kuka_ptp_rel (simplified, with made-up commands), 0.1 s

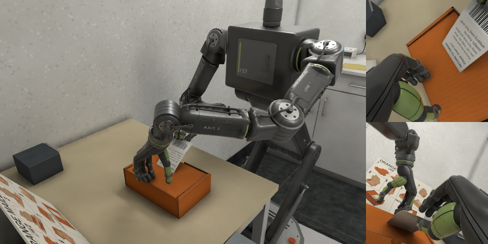R joints 12 24 -64 124 113 64 -99, 432 -25 941, 85 15 -50, 51 -2 86, 9, tips 15 28 124, 21 52 125, 4 51 125, -12 51 122, -27 52 110. L joints 70 11 -61 57 75 -81 -42, 576 41 893, -4 24 -97, -17 96 24, 52, tips 15 -13 124, 21 -80 126, 4 -80 125, -13 -81 121, -28 -83 109. Torso joints 414. Base. Camera 956 596 1402, -58 -68 -44, -75 66 -2

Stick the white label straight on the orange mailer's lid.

R: GRIP(0.0)
R: SET_thumb({thumb_x 0.2, thumb_y 5.4, thumb_z -1.0})
R: SET_index({index_x 0.0, index_y -2.8, index_z -1.0})
L: GRIP(51.7)
